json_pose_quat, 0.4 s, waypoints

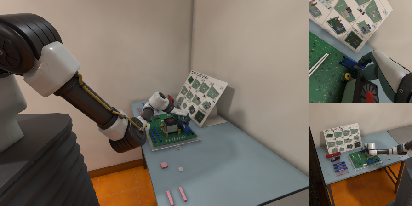R 421 -561 53, -3 -19 -98, 22 -96 18, 0, tips 13 44 122, 24 59 125, 5 60 127, -10 43 56, -22 42 51. Base. Camera -283 -444 510, 91 5 -41, 3 -100 -6
{"arm": {"position": [0.421, -0.561, 0.053], "rotation": [0.094, 0.989, 0.108, -0.027], "gripper": 0.000, "thumb": [0.013, 0.044, 0.122], "index": [0.024, 0.059, 0.125], "middle": [0.005, 0.060, 0.127], "ring": [-0.010, 0.043, 0.056], "little": [-0.022, 0.042, 0.051]}, "base": [0.000, 0.000, 0.000]}

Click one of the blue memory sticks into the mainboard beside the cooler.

{"arm": {"position": [0.416, -0.556, 0.038], "rotation": [0.087, 0.984, 0.156, -0.027], "thumb": [0.020, 0.074, 0.106], "index": [0.020, 0.039, 0.117], "middle": [0.004, 0.037, 0.115], "ring": [-0.010, 0.042, 0.056]}}
